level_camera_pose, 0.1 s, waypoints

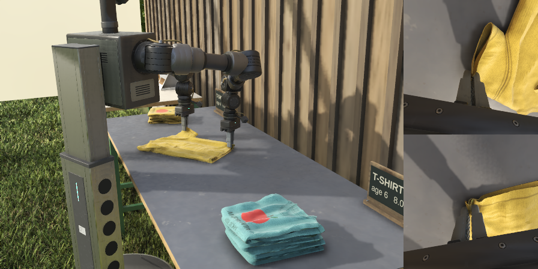R 112 649 1958, -3 100 -4, -53 -5 -85, 6. L -108 631 2193, -3 100 -4, -54 -5 -84, 3. Base. Camera 673, -1 29 96, 100 3 0
R528662739497600496447495415006 L473658798497600496446495416003 B500500500

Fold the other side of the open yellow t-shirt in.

R527659738500600501447500415001 L469647792496600494446493416001
